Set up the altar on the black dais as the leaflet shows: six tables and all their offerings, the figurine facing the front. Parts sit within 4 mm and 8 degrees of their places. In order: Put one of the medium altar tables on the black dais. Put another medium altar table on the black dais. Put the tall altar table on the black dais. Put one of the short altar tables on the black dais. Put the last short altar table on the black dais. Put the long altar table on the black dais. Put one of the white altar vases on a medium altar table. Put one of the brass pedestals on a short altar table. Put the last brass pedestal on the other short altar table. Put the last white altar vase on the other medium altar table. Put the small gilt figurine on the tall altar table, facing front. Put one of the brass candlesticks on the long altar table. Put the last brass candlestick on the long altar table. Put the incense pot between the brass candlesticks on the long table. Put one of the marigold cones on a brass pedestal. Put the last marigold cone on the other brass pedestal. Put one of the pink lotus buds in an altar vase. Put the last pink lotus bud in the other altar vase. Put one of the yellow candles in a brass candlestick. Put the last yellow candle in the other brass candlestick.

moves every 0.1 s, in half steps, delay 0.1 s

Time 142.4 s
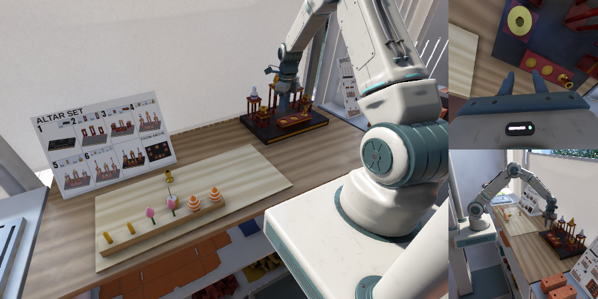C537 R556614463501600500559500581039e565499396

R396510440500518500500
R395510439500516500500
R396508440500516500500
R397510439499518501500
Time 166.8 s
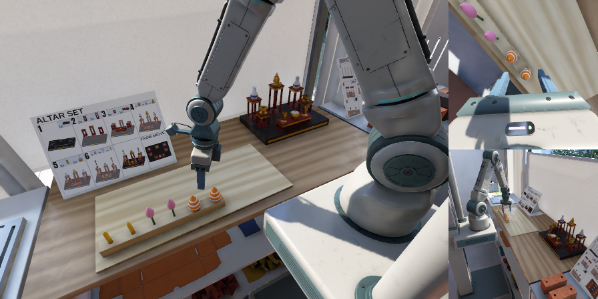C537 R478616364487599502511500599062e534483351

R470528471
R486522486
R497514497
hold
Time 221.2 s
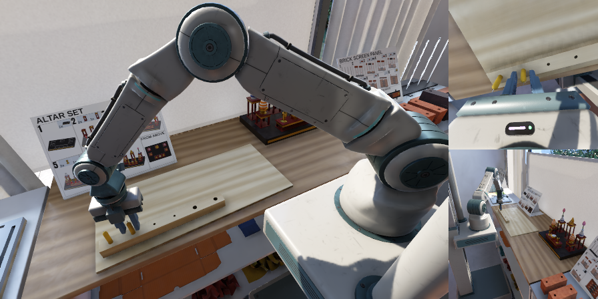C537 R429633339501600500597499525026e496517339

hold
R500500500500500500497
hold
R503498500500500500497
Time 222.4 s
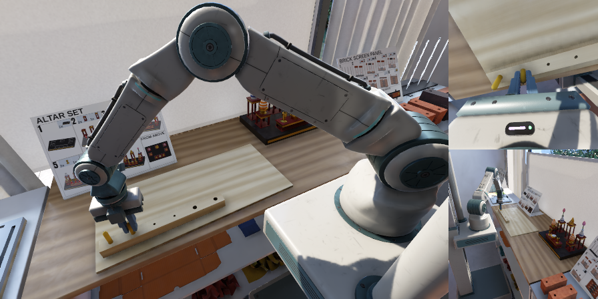C537 R429634339501600500597499525012e496517339

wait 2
R501484501
R501468501
R501454499
R504452501
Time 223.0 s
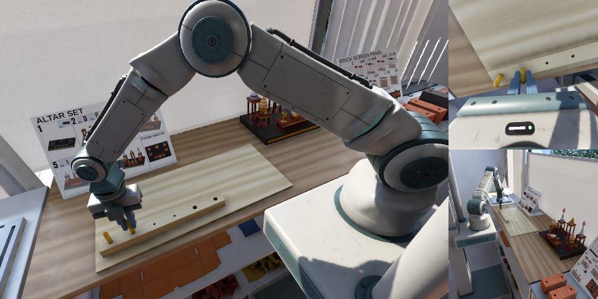C537 R429630339501600500597499525012e497516339

R514452514
R530454529
R553460549
R571468564e553446540
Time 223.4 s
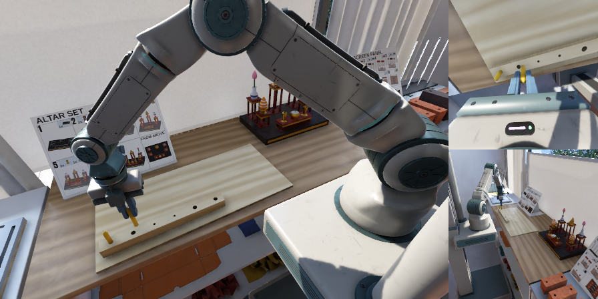C537 R433620343501600500597499525012e502509340

R583476575
R586480578
R586482578
R586482578
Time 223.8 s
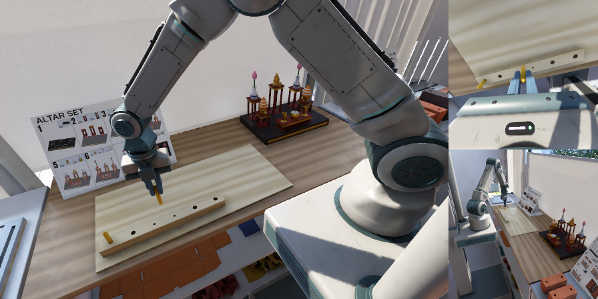C537 R450615358501600500597500525012e513498348

R586484578
R586484578
R586484578
R586482578
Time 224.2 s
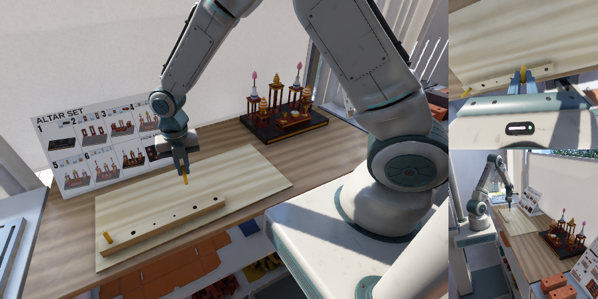C537 R467612373501600499597500525012e524491355

R586482578
R586484578
R586484578
R586484578
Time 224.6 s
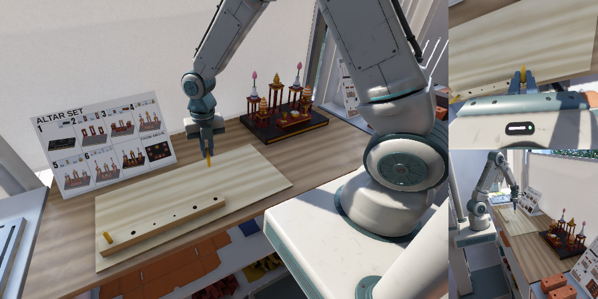C537 R484609389500600499597500525012e536486360

R587484580
R587482580
R589484578
R587484577
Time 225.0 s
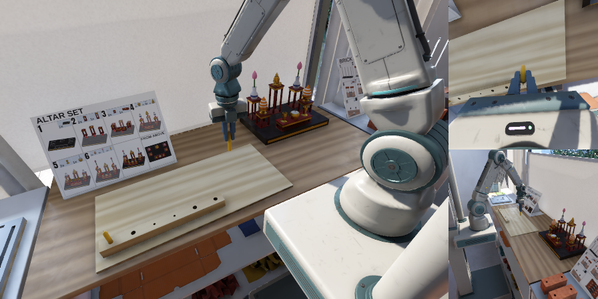C537 R502605405500600499597500525012e546483364

R586484578
R586482578
R586482578
R586482578
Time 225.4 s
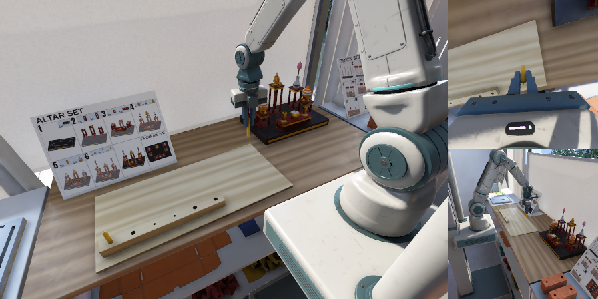C537 R519602420500600499597500525012e555482369

R586484578
R586484578
R587484577
R586484578
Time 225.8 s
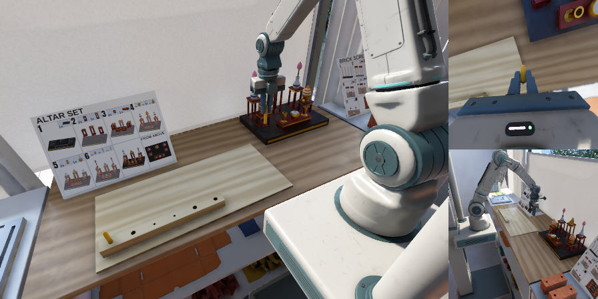C537 R537598436500600499597500525012e562483374

R587484577e540516533
R587484577
R587484577
R586486578
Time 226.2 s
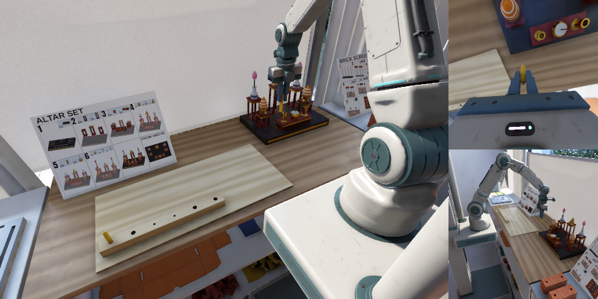C537 R554595451500600499597500525012e570486380

R586490578
R586492578
R587498577
R586504575
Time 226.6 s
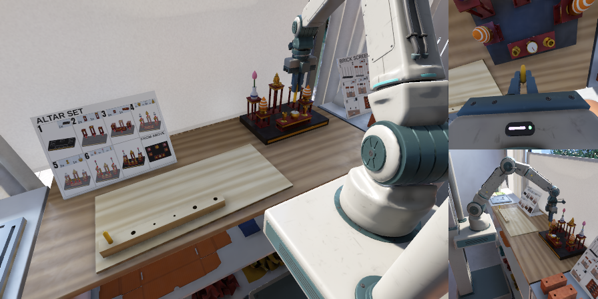C537 R571593467500600498597501525012e577492389

R580516573
R570528563
R544540540
R523546520
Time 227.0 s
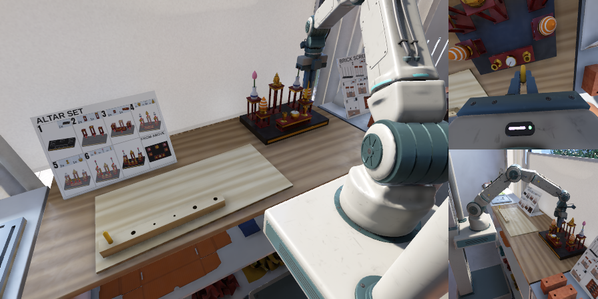C537 R587597481500600498597501525012e583502400

R506540506
R501530501
R500514500
R499504499
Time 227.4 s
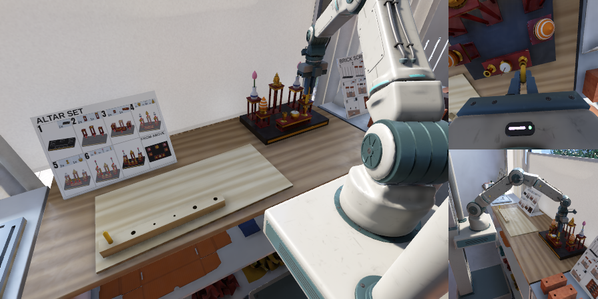C537 R589605482500600499597500525012e585507403

hold
hold
hold
R500510497
R499518496
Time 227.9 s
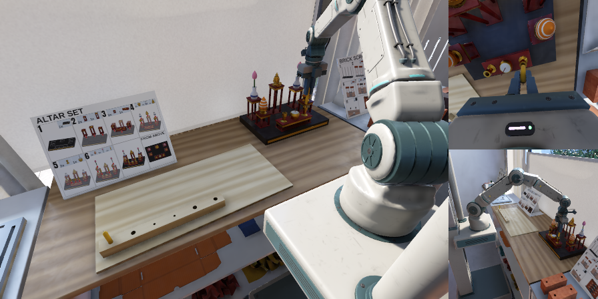C537 R588605482500600499597500525012e585507404

R500520497
R500514500
R500510500
R500506500
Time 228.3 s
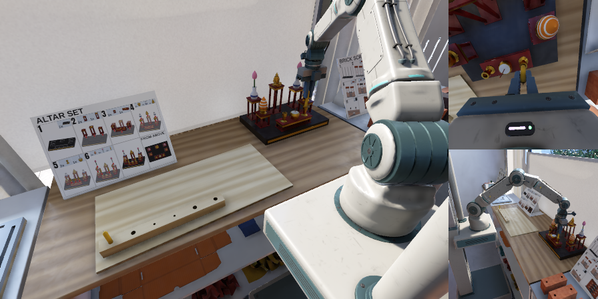C537 R588609482500600499597500525012e585508404

hold
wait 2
R500506500
R500512500
R500514500
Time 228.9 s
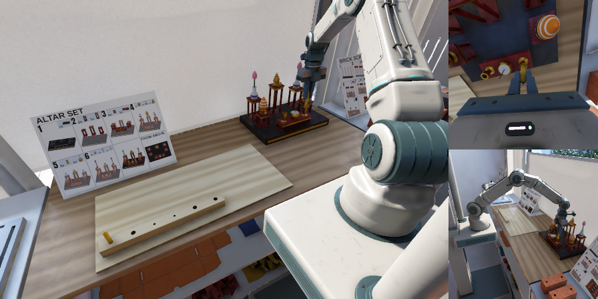C537 R588609482500600499597500525012e585509405

R500510500
R499506499
hold
hold
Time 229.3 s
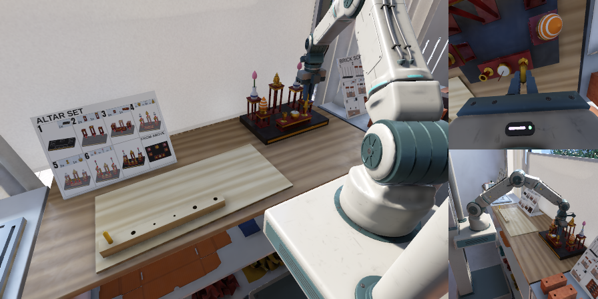C537 R588611482500600499597500525012e585510405

hold
R500500500500500500515
hold
hold
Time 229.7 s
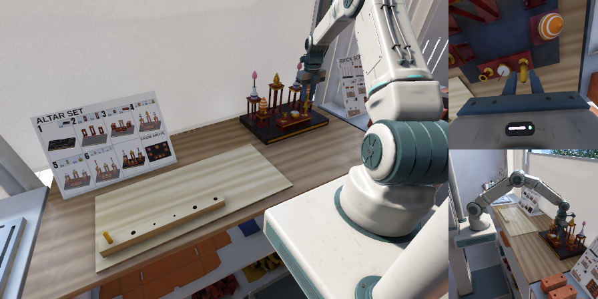C537 R588612482500600499597500525027e585510405

hold
hold
hold
hold
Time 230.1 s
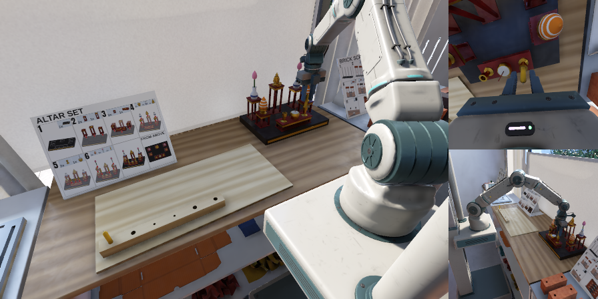C537 R588612482500600499597500525027e585510405

hold
hold
hold
R501482499
R500462497
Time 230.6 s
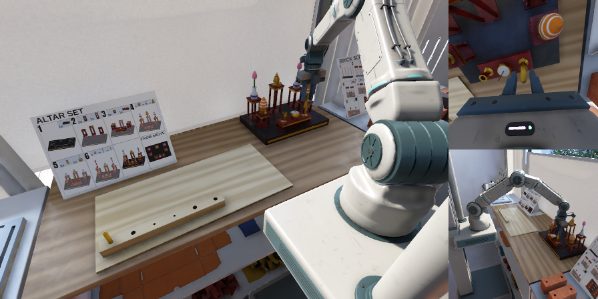C537 R588612482500600499597500525027e585510405

R493442493
R480440483500498500500
R451456461
R426478439500498500500
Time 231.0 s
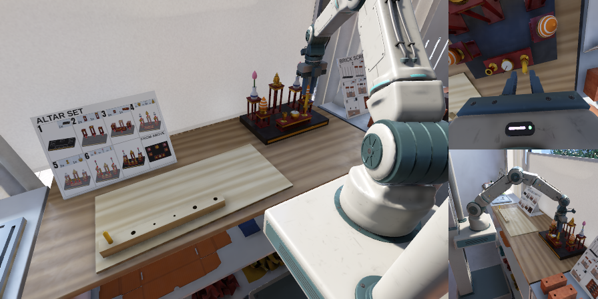C537 R587602480500600499597500526027e584504401

R410496423500498500500
R409504422500496500500
R409510422
R409512422500498500503
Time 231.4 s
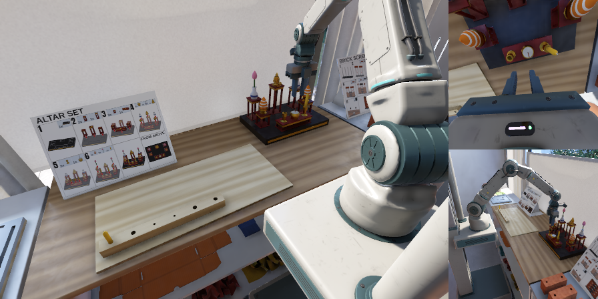C537 R570600466500600499596500527027e577494392

R409512422500498500500
R409510422
R409510422499496501500
R409510422
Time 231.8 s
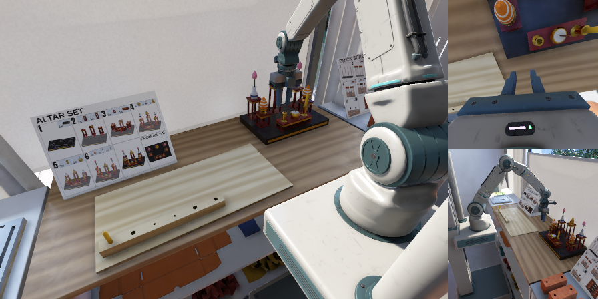C537 R552602451501600500596500529030e568488384

R411510422
R410510423500498500500
R409510422500496500500
R409512422500496500503
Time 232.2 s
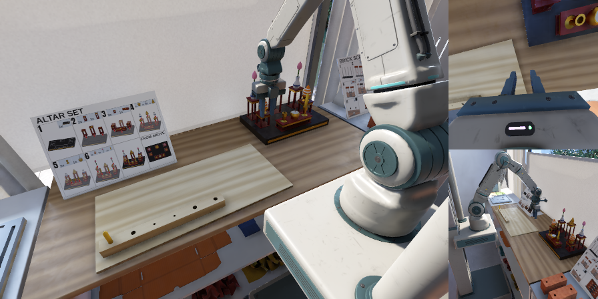C537 R534604435500600500595500531030e561485377

R409512422
R410510420499498501500
R409510422
R410510420500496500500
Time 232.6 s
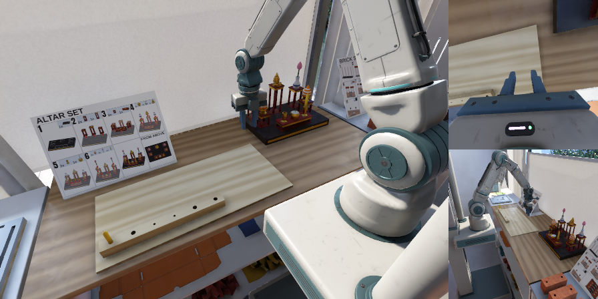C537 R515606419500600500595500532033e552484371

R409512422e456506482
R409510422
R410510423499498501500
R410510420499496501500
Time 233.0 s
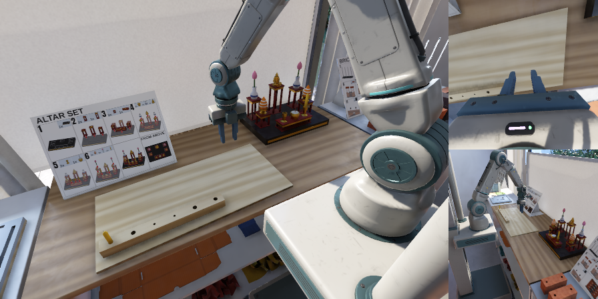C537 R497609403501600500594499534033e543485366

R410512420
R409510422500498500503
R410510420500498500500
R410510420500496500500
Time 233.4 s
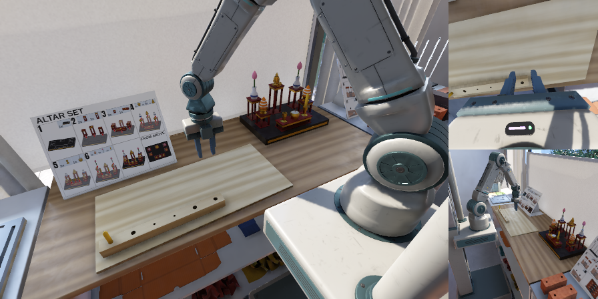C537 R479611388501600500593499536034e533488361

R410510423
R410510423
R409510422499498501500
R410512420499496501500
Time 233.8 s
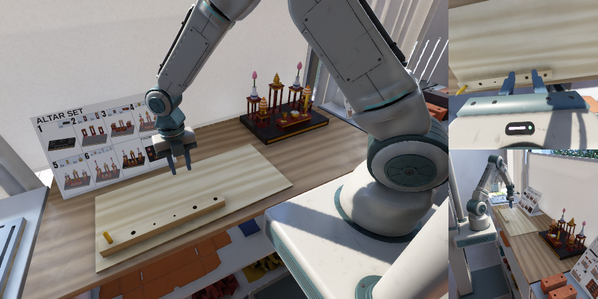C537 R460613372501600500593499537036e521493355

R411510422
R411510422500498500500
R410510420500498500500
R410512423500496500503
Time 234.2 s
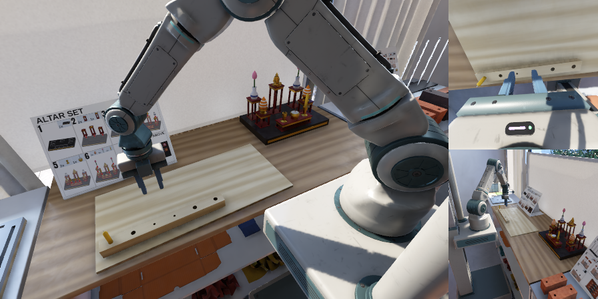C537 R442615356501600500592499539036e510501348

R411514425
R414514425500498503500
R426520433500498503500
R440522447
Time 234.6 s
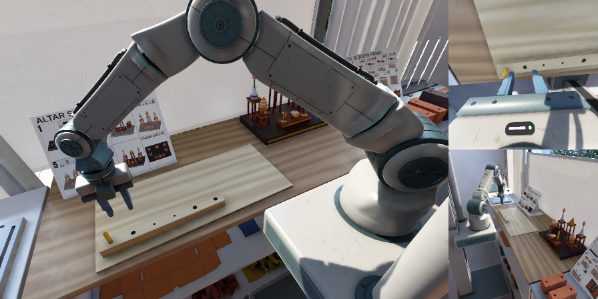C537 R424618341502600500591499541039e499513340

R464524471500498500500
R484522487
R497514497
R500506500
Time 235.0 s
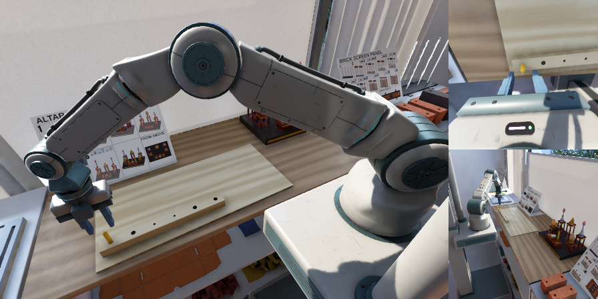C537 R415623333502600500591499542039e493523335

hold
hold
hold
hold
R501512499500500500497
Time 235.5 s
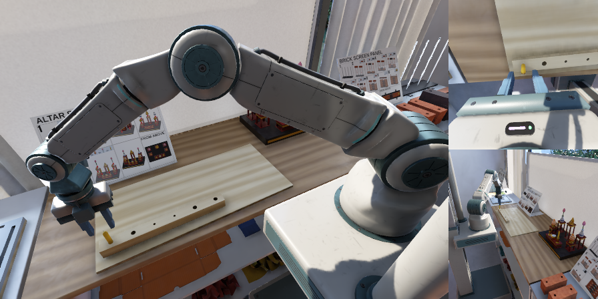C537 R415623333501600500591499542039e493523335

R503526497500500500496
R503540497500500500497
R501542499
R501536499500500500497
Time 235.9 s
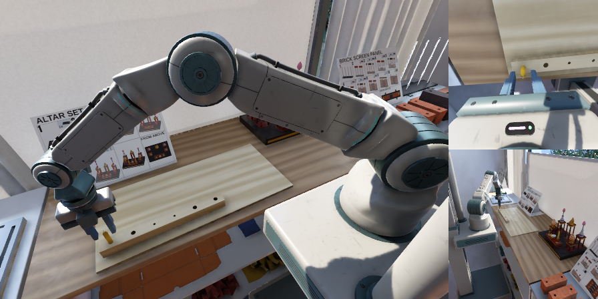C537 R416629333501600500591499542032e492525335

R500524500
R500510500500500503497
R501504501
R501500501500500500497
